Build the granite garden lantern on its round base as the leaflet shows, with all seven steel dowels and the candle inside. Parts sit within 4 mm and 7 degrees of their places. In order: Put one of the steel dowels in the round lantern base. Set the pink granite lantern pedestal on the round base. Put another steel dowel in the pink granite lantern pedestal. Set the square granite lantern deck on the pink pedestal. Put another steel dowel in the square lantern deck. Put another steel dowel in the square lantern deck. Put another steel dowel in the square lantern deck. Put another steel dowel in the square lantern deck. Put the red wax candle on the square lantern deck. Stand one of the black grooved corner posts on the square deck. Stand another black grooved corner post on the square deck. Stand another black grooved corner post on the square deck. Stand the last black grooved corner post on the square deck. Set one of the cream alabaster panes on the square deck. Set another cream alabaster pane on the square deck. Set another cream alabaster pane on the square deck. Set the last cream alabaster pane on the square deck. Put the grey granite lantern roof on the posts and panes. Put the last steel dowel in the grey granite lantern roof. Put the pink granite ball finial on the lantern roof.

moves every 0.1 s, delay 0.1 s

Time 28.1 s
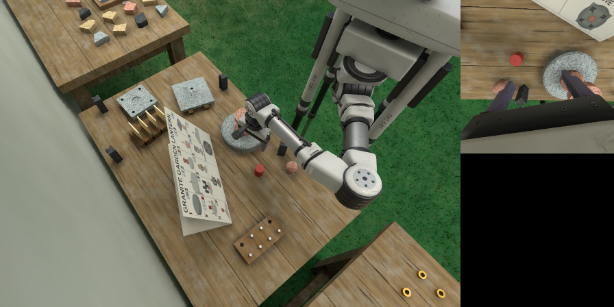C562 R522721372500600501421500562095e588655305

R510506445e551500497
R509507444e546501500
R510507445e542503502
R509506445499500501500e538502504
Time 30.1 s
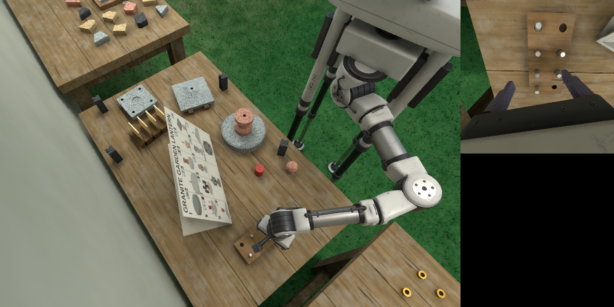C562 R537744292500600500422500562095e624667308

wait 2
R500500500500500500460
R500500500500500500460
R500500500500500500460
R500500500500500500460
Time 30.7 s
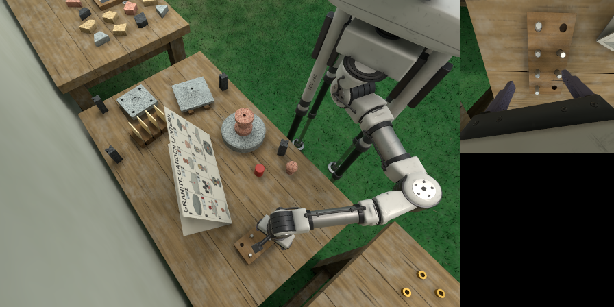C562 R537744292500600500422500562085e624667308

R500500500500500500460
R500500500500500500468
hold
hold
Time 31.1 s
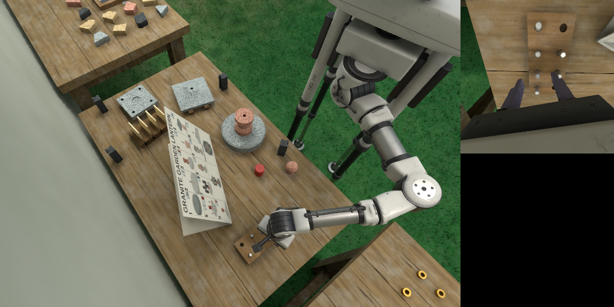C562 R537744292500600500422500562048e624667308

hold
hold
R500504501
R501512501499499500500
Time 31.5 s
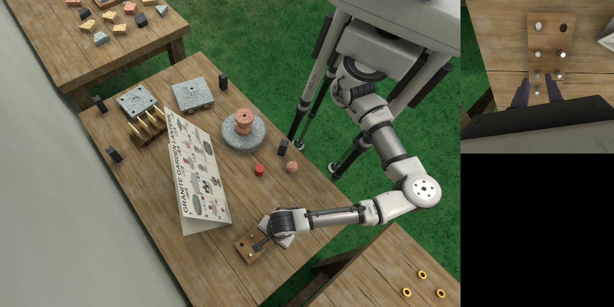C562 R537745292500600500422500562032e624668308

R501518501e499505500
R500517501
R500512500
R500508500
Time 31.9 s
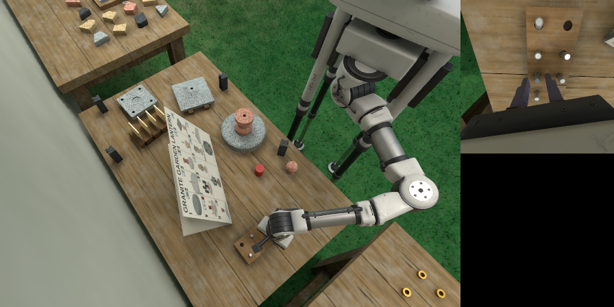C562 R537751293500600500421500562032e624670308

R500504499
R500502500
R500501500
hold
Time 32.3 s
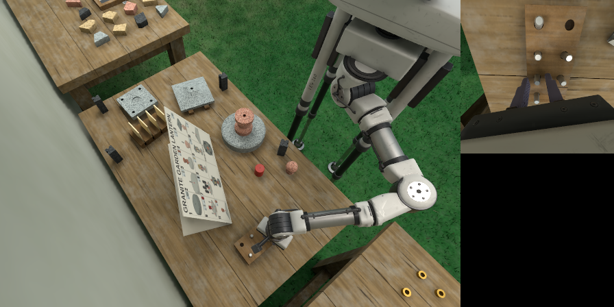C562 R537752293500600499421501561032e624671308

hold
R500500500500500500468
hold
hold
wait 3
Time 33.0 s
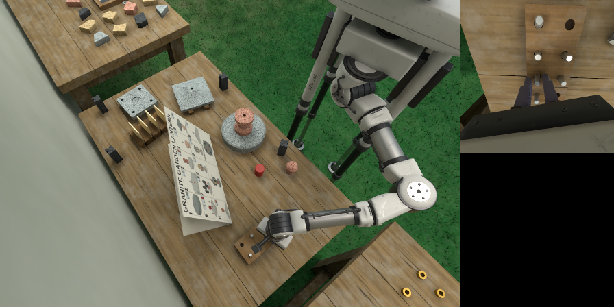C562 R537752293500600499421501561011e624671308

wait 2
R500499500
R500493500
R500484500
R500473500
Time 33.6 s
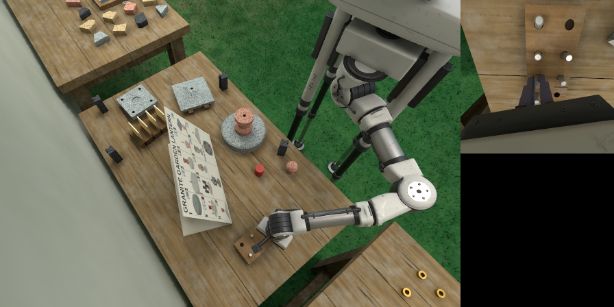C562 R537751293500600499421500561011e624669308

R500466500
R500463500e503479500
R500464500
R500470500
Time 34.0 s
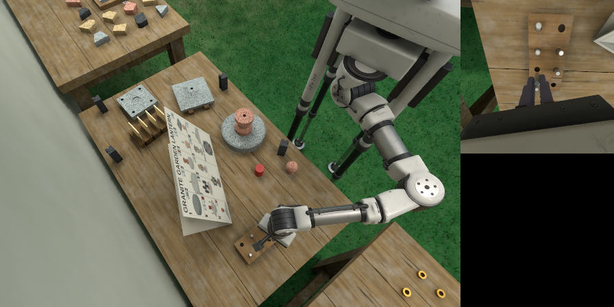C562 R537737292500600499421501561011e625662308

R500479501
R500489500
R500496500
hold
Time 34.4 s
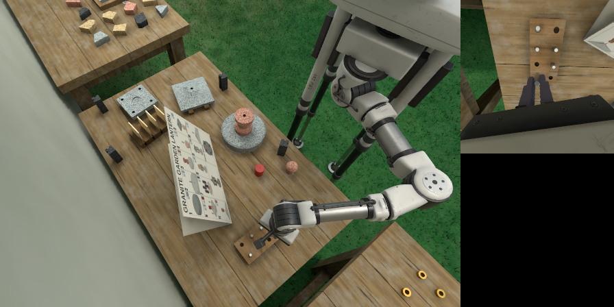C562 R537730293500600499421500561011e626660308

hold
B500499500
B498496500
B496492500
B493487500
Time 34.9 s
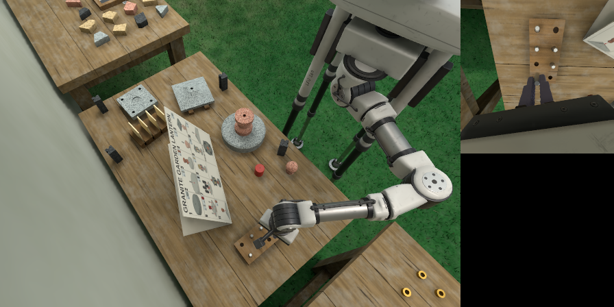C562 R536730294500600500421500561011e625660310

B491482500
B488478500
B486474500
B485470500
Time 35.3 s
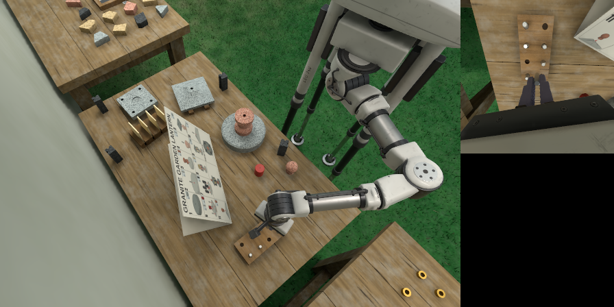C562 R532730302500600500421500561011e621660318

B483466500
B481463500
B480460499
B479458499
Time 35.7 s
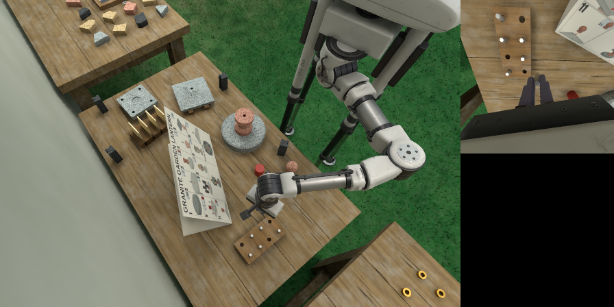C562 R525730317500600499421500561011e614660333

B478456500
B476454500
B476453500
B475452500
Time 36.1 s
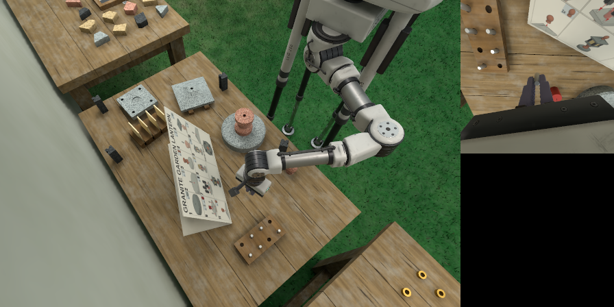C562 R517730336500600499421500561011e606660351

B476452500
B476453500
B476454499
B476454500
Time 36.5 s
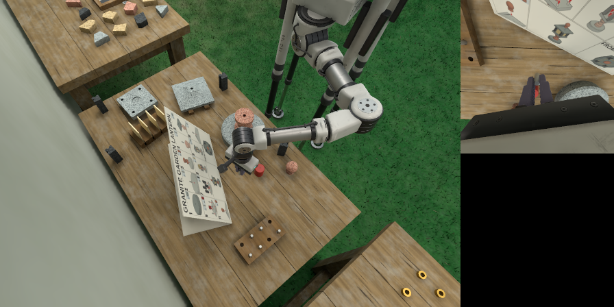C562 R508730355500600499421501562011e597660371

B477455500
B479458500
B480461499
B482464500
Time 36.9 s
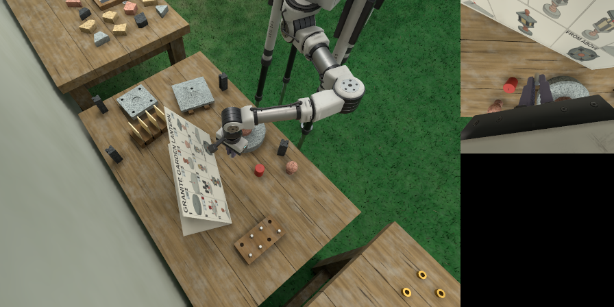C562 R499730373500600499421501562011e588660388

B483466500
B485470500
B486474500
B489478500
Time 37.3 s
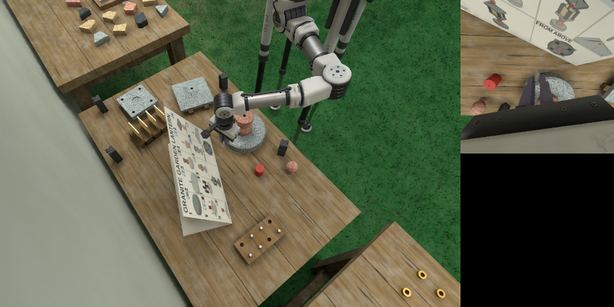C562 R494730385500600499421501562011e583660401

B491482500
B493487500
B495492500
hold
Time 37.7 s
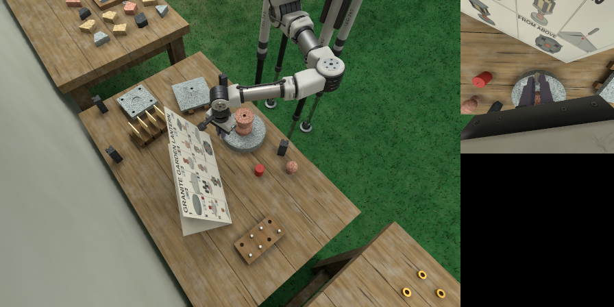C562 R491730391500600499421501562011e580660407

hold
hold
R501491501
R503481503
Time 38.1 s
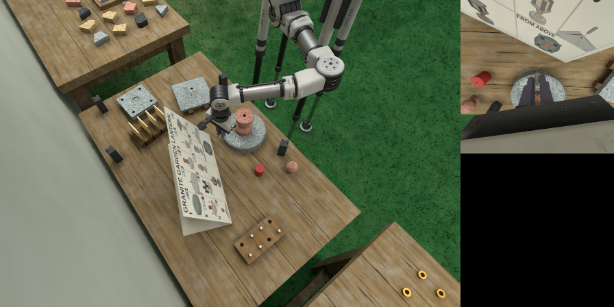C562 R491729391500600500421500562011e580659407

R510471509
R518468516
R526467524e529480513
R531469529e531480516
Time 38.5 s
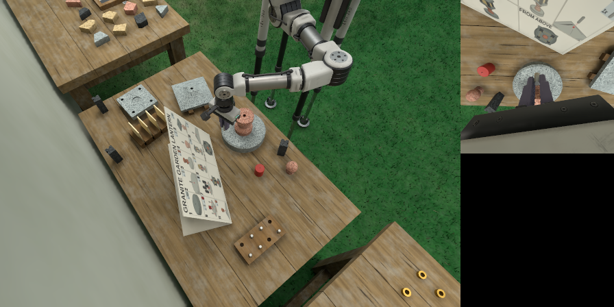C562 R497717397500600499421500561011e588653410

R533472531501500500500e534482519
R533476531e533488520
R530492528e532496519
R525509523e525504515
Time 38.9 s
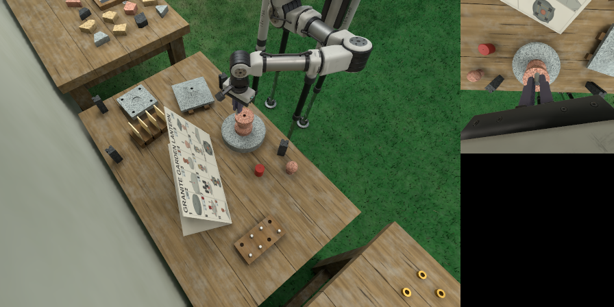C562 R510708409499600499421500561011e601648418

R515518514
R506517506
R501511501
R500507500
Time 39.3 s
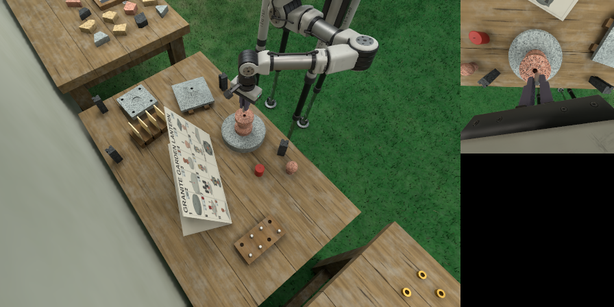C562 R514714413500600500421500561011e605651420

R500503500
hold
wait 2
R501502500
R502504499
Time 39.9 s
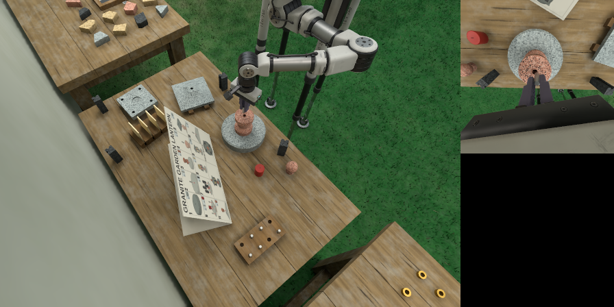C562 R514715413500600500421500562011e605652420

R502505498
R502505498501500499500
R502505498
R501506499
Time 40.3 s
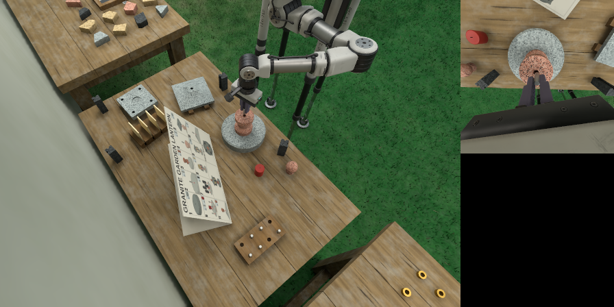C562 R515717412500600501421500561011e605653420

R501506499
R500506500
R500506500
R500506500
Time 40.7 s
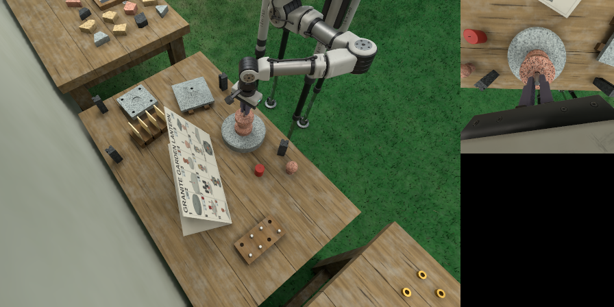C562 R515720412500600501421500562011e605654420

R500506500
R500506500
R500506500
R500506500
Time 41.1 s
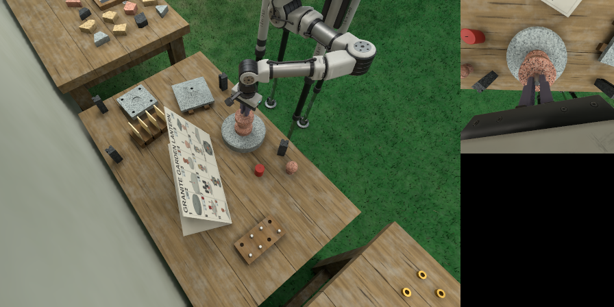C562 R515722412500600501421500562011e605655420

R500506500
R500506500
R500505500
R500500500
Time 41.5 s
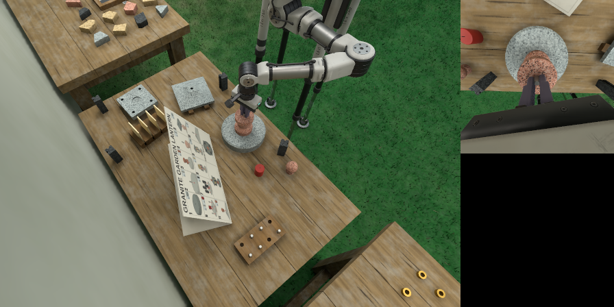C562 R515724412500600501421500562011e605657419

hold
hold
hold
hold
hold
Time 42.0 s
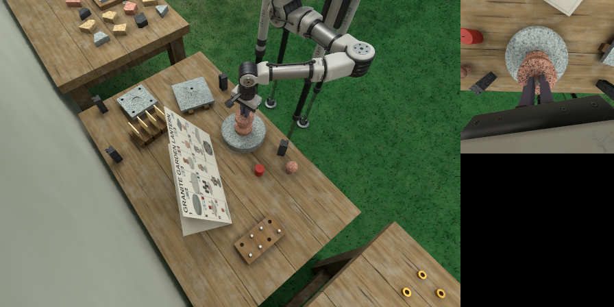C562 R515724412500600501421500562011e605657419

R500500500500500500516
hold
hold
hold
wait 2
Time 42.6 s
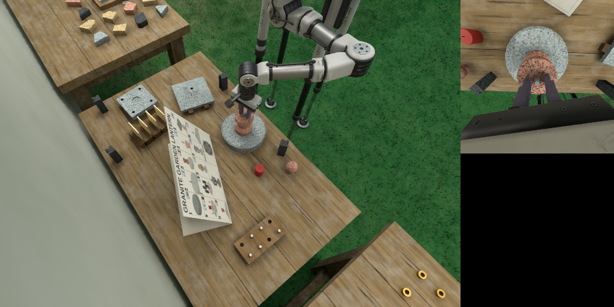C562 R515724412500600501421500562027e605657419

hold
R500492500
R499482500
R492471503
R483466506
R468475511e469485483
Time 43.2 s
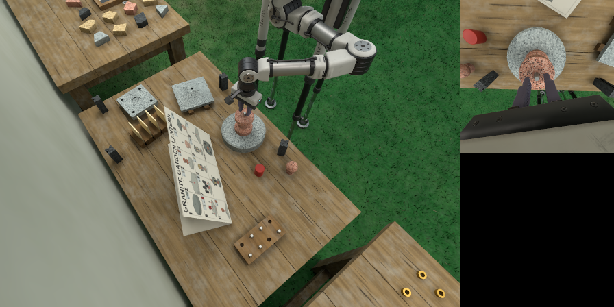C562 R513716413500600501421500562027e603652418

R456489515e456489477
R448502518e447497474
R447508518e444499477
R447510517
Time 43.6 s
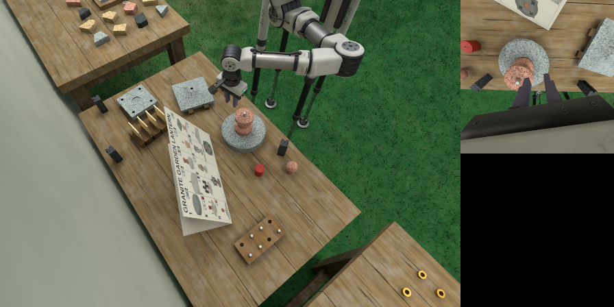C562 R496712418501600501421500562027e583649409

R447510517
R447509518
R447509518
R447509518e443505496
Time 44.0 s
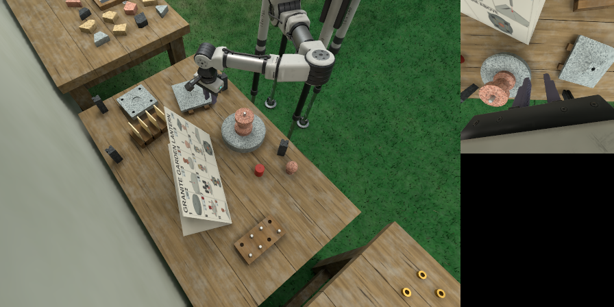C562 R475716426501600501421500561027e560652404

R447510517e443504500
R447510517e443504504
R447509517e445507507
R447509518e447508510
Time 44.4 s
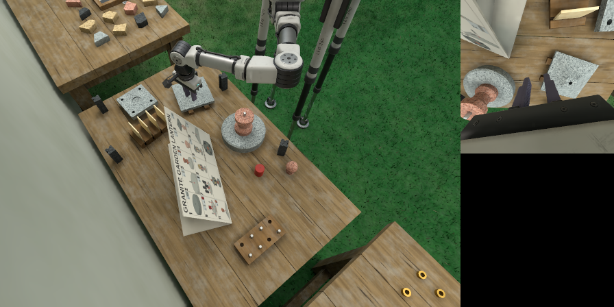C562 R453720433501600501421501562027e536654405

R447509518e446508514
R447510518e448508517
R447510517e450508520
R447509517e452508523
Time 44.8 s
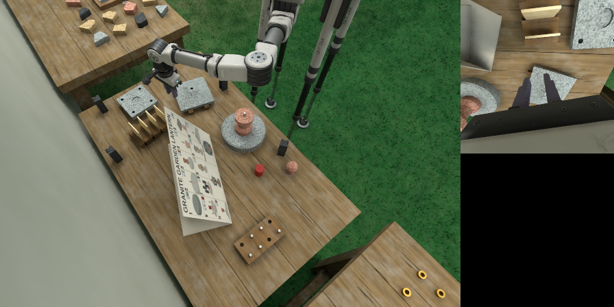C562 R432724440501600500421501561027e515657411

R447509517e451510527
R446509517e452510531
R446510517e453510535
R447512517e455510538
